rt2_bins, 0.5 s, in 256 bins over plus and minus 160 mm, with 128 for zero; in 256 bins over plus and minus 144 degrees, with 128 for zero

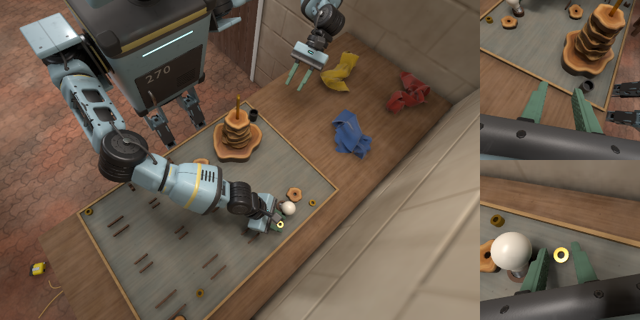R 724 -33 37, 59 37 -71, 52 -86 -2, 32. L 418 290 199, 19 -68 -70, -96 -27 0, 36. Base. Camera 706 -228 794, -29 29 -91, 64 76 4

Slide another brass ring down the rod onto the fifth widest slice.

0 128 128 120 128 128 128 179 128 128 128 128 128 128 173 128 128 128
